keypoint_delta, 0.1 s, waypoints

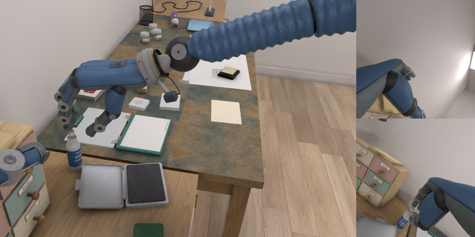R -213 491 692, -41 91 1, -91 -41 2, 30, tips 26 47 198, 37 102 199, 7 103 200, -22 104 194. L -238 228 307, 23 -4 97, 93 30 -21, 154, tips 26 17 196, 37 -167 199, 7 -168 200, -22 -169 194. Camera 629, 4 55 83, 100 -7 0

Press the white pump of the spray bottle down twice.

R500516500504501500496497500t500500500i500500500m500500500r500500500 L500500500500501500500500500
